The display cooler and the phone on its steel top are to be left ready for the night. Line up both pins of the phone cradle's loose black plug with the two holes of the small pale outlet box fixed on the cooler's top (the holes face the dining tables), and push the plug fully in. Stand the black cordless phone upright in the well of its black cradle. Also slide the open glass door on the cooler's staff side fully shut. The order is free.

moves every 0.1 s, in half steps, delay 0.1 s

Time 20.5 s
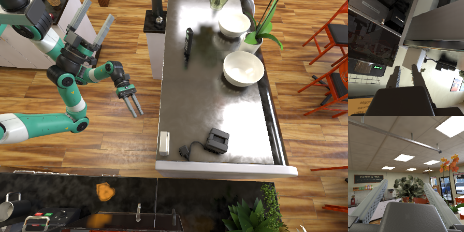C567 R447582375556456571582516445080e398663312 L467668320547529417573541555024e383673380

R500450500e498448500 L500448500e500448500
R500452500e496450498 L500452500e498448500
R500460500e491454491 L500460500e494448501
R500472500e493466491 L500472500e494460501
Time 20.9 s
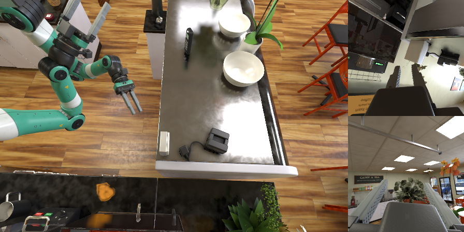C567 R447574375556456571582516445080e398655311 L467659320547529417573541555024e383664380

R500484500e494480495 L500484500e496476502
hold
hold
hold
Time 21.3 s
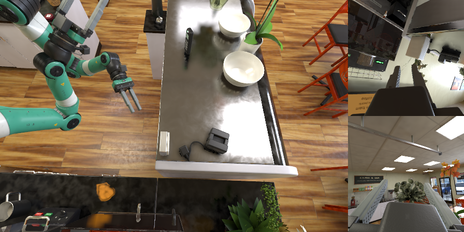C567 R447571375556456571582516445080e397652310 L467657320547529417573541555024e383661380

B500499499
B503492496
B507480489
B511466481
B514454474
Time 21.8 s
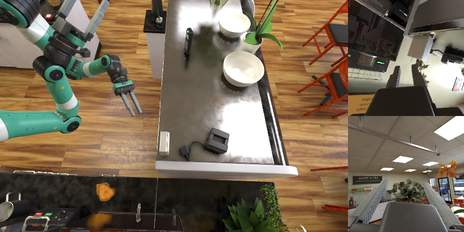C567 R451571366558456569580516443080e398652303 L468656310545529415574541553024e386661373

B517444469
B519439466
B519437464
B518439465
